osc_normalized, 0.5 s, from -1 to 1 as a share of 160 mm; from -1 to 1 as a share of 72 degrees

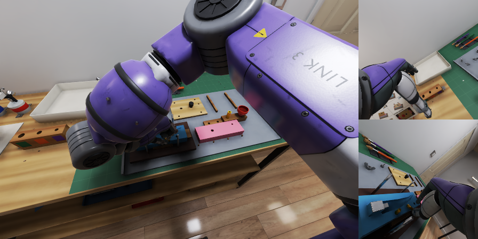R 417 -41 75, 4 -41 -91, 56 -74 36, 7, tips 15 31 124, 15 63 126, 6 44 74, -10 40 66. L 477 353 328, 0 0 -100, -100 0 0, 96, tips 15 12 123, 21 -106 124, 4 -106 125, -13 -107 122. Base. Head -14 48. Camera 176 -19 426, 65 -16 -74, -24 -97 0

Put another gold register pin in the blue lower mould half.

[0.001, 0.005, -0.097, 0.000, -0.002, -0.011, 0.85, 0.000, 0.000, 0.000, 0.000, 0.000, 0.000, 0.000, 0.000, 0.000, 0.000, 0.000, 0.000, 0.000, 0.000, 0.000, 0.000, 0.000, 0.000, -1.00, 0.000, 0.000, 0.000, 0.000, 0.000, 0.000, 0.000, 0.000, 0.000, 0.000, 0.000, 0.000, 0.000, 0.000, 0.000, 0.000, 0.000]
